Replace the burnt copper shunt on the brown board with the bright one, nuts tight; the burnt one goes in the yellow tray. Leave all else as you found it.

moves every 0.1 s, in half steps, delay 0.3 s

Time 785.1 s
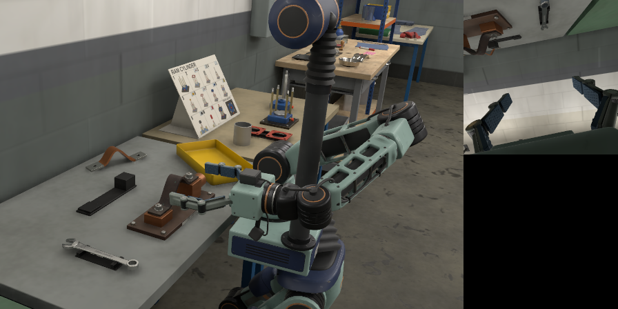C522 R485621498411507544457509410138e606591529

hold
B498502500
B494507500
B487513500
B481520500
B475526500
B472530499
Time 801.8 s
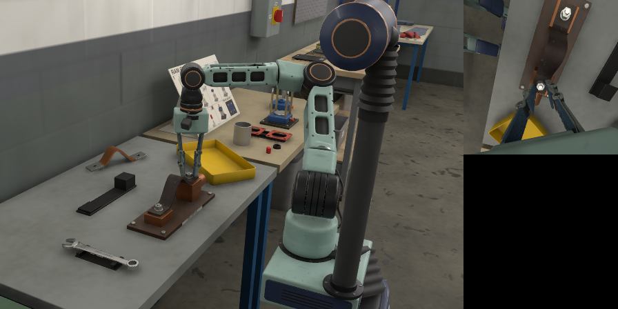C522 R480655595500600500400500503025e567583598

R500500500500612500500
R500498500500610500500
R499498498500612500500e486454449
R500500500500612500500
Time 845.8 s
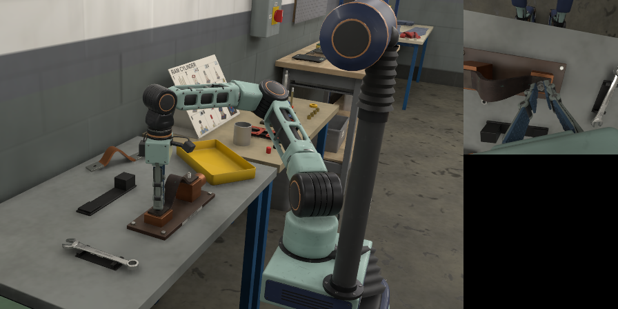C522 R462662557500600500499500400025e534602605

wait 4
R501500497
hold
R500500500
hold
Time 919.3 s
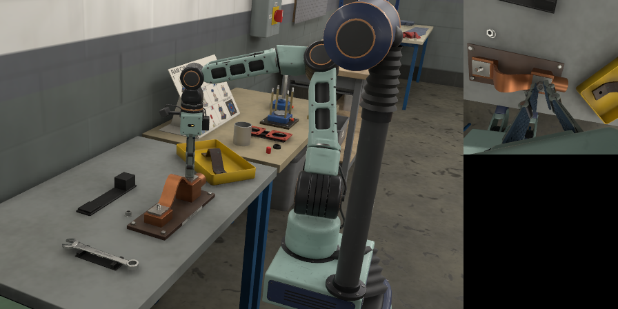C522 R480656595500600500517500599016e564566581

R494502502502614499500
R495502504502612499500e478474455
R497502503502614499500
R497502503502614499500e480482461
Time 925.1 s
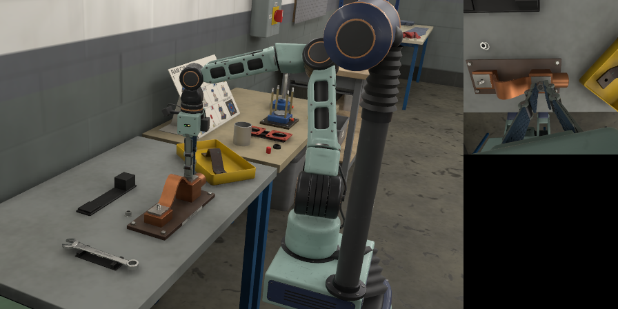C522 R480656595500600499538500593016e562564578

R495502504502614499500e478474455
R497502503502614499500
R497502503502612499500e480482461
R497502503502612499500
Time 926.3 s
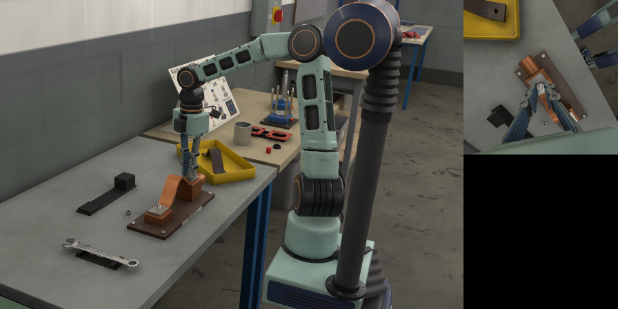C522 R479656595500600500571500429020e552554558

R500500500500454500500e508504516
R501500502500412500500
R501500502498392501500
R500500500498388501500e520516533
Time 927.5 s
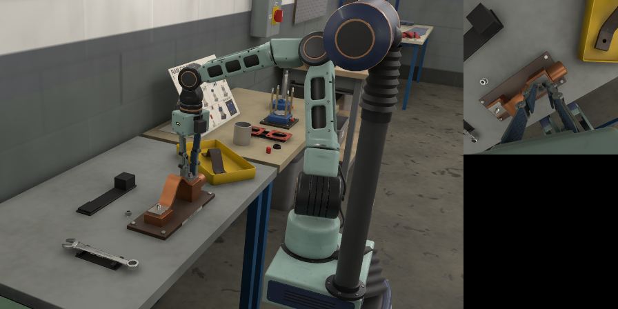C522 R479656595500600500552500585025e561563576

R500500500500390500500
R500502500500390500500
R500502500500390500500e509550546
R500500500500388500500
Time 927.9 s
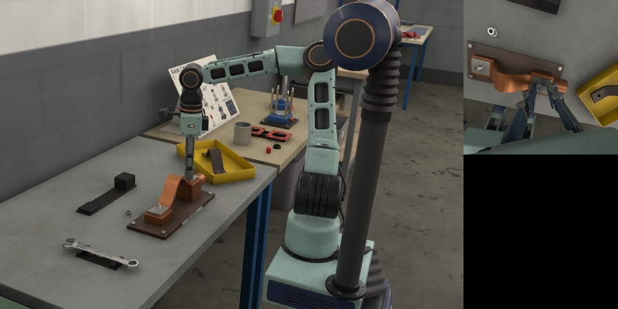C522 R479656595500600500482500598025e564569585

R500500500498388501500
R500500500498388501500e501552540
R500500500500388500500
R498502501500396500500
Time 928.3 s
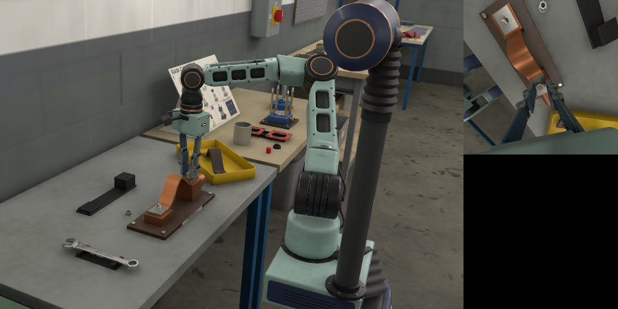C522 R479656595500600500415500553025e567579594

R499502498500434500500e495530519
R500500500
hold
R500500500500500500484
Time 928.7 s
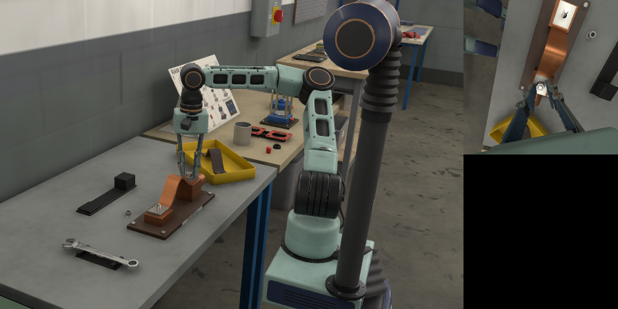C522 R479656595500600500402500478025e566590602

hold
hold
hold
hold
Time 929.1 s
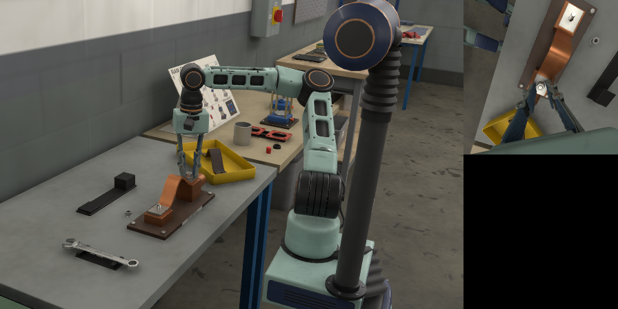C522 R479656595500600500403500474019e566591603

hold
R500500500500508500500
R500500500500546500500
R500500500500588500500e503462475
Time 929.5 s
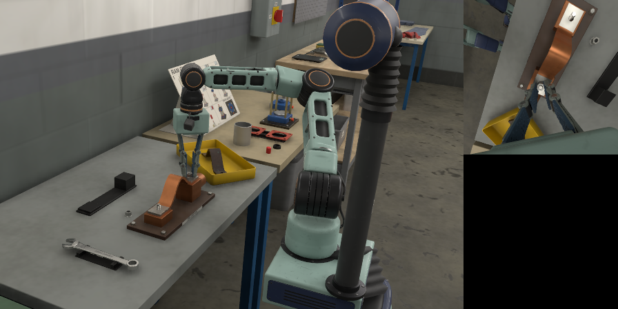C522 R479656595500600500403500474016e566591603

R497500499502608499500
R497500499502612499500e497452465
R497500499500612500500
R497500499500612500500
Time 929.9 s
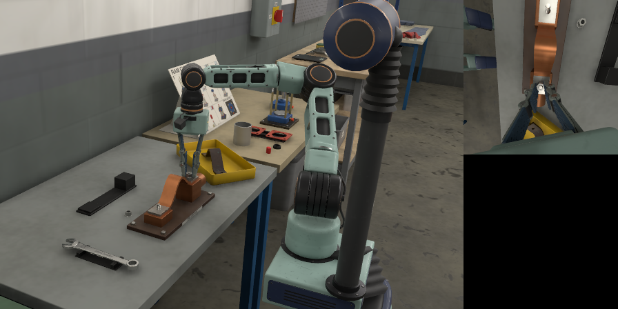C522 R480656595500600500402500518016e567587600

R496500500500612500500e489452457
R496502500500612500500
R496502500500610500500
R494502502502610499500e483458451
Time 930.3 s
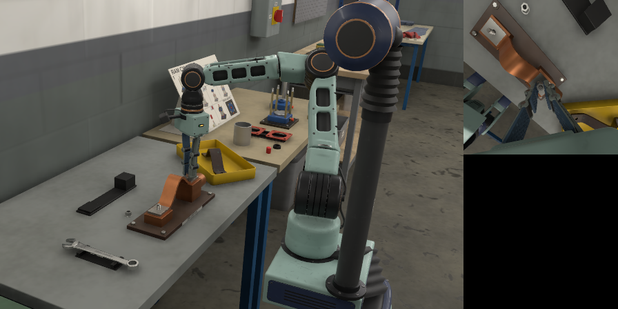C522 R480656595500600500448500585016e566576591

R494502502502612499500
R494502502500612500500
R494502502502610499500e479468452
R495502504502612499500
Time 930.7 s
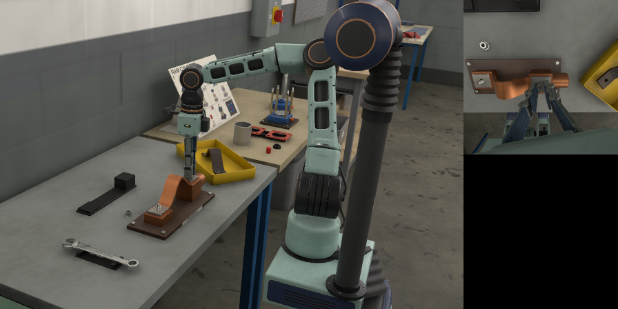C522 R480656595500600500538500592016e562564578

R495502504502612499500
R495502504502612499500e479480457
R497502503502612499500
R497502503502612499500e480486467
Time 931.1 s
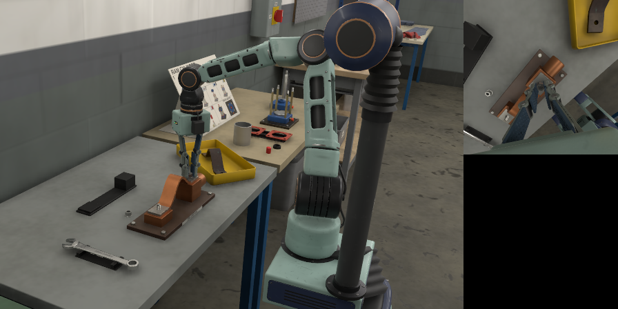C522 R480656595500600499594500533016e557558568

R497502503502610499500
R498502505502604499500
R500502504502564499500
R499502503502522499515
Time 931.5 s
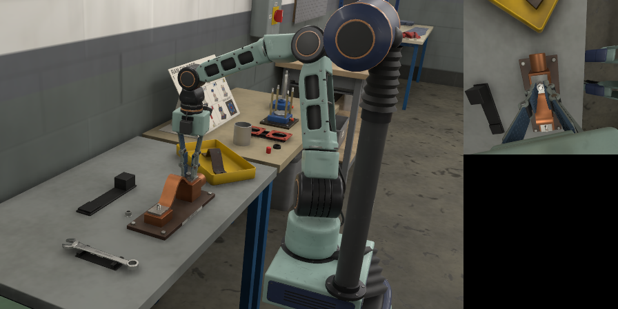C522 R479656595500600499588500452016e553555561

R499502503502504499509
hold
R502502499
hold
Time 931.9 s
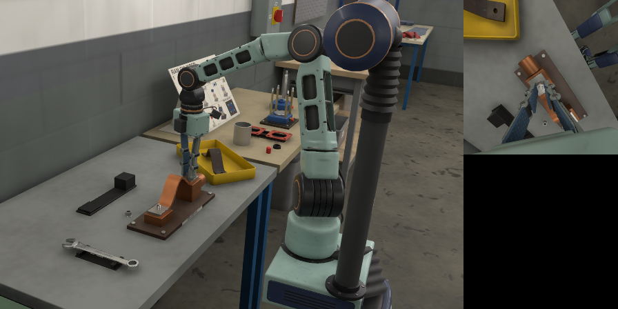C522 R479656595499600500570501429025e552554558

hold
R502502499499452498500e509506518
R500502500500406500500
R499500503501388502500e519512531
R500500500500388500500
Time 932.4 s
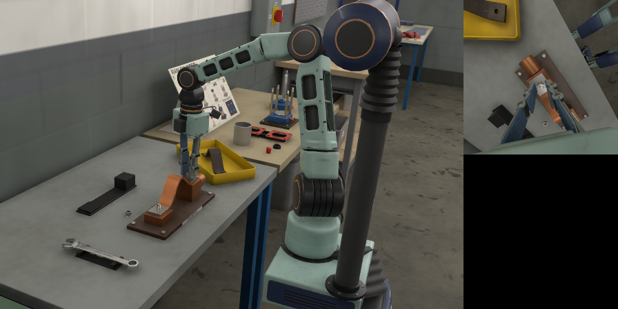C522 R479656595500600500579500439025e553554559

R500500500500388500500e520516539
R500500500500390500500
R500500500500388500500e522524545
R500500500498388501500
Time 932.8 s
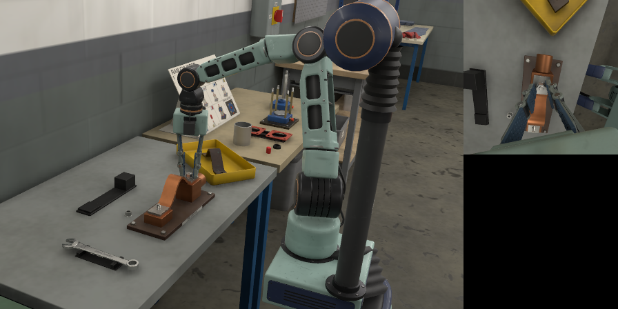C522 R479656595500600500600500508025e556556564

R498500501498390501500e522532551
R500500500500388500500
R500500500500390500500e518538551
R500500500500390500500
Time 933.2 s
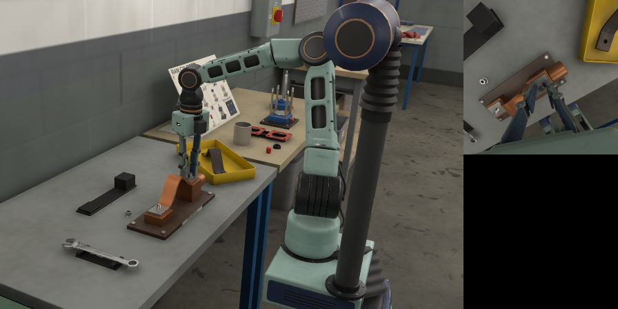C522 R479656595500600500561500579025e560561574

R501502502500388500500e514546551
R500502500500388500500
R500500500500388500500e510550548
R500500500500388500500
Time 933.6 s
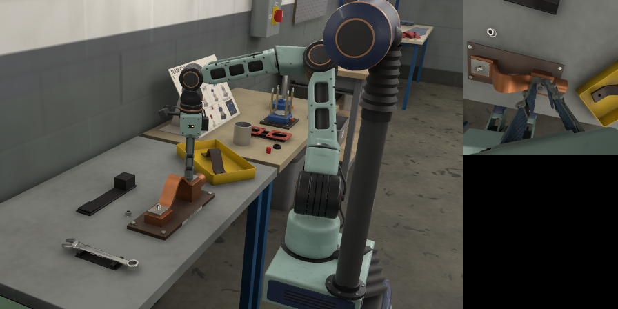C522 R479656595500600500472500596025e565571587

R500502500500390500500
R500502500500390500500e500552539
R499500498500388500500
R500500500500396500500
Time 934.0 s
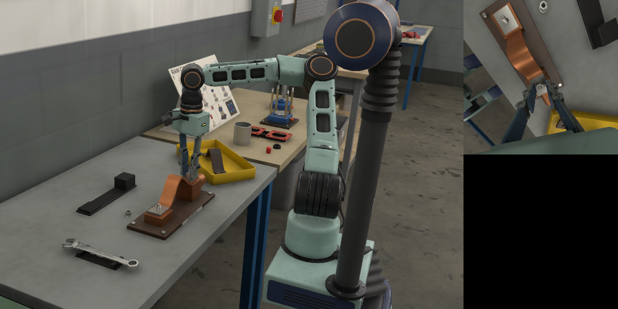C522 R479656595500600500410500544025e567582596

R499500498500434500500
hold
R500500500
R501500502500500500484
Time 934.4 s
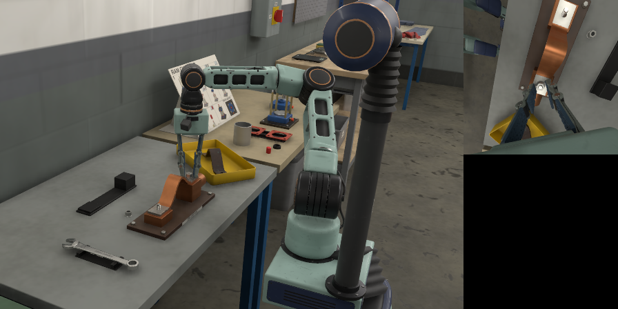C522 R479656595500600500402500479025e567590602

hold
R500500500
hold
hold
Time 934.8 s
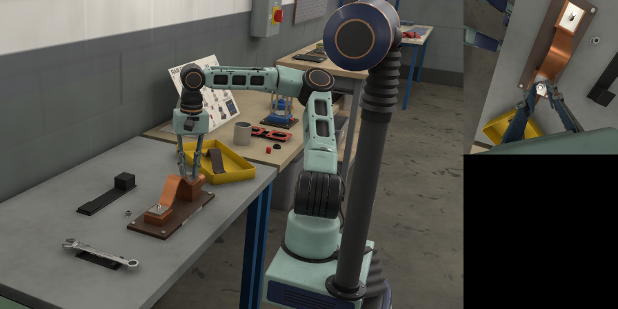C522 R479656595500600500403500474017e566591602

hold
R499500498500508500500e499502503
R499500498500548500500e501486491
R499500498500588500500
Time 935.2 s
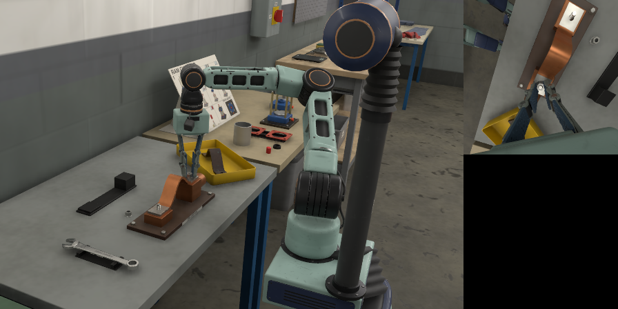C522 R479656595500600500403500474016e566591602

R499500498500608500500
R497500499500612500500e499450464
R497500499500612500500
R496500500500612500500e493452460
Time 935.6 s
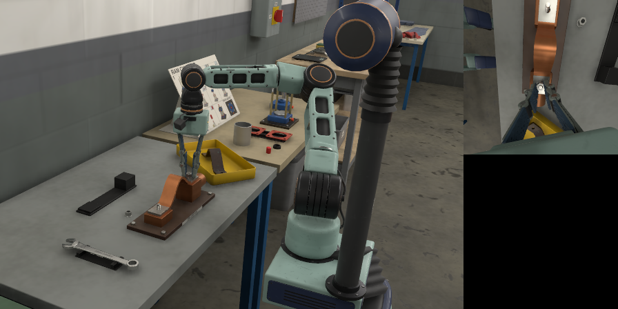C522 R480656595500600500404500528016e567584598

R496500500500612500500
R496500500500612500500
R494500500500614500500e485456452
R494500500500612500500
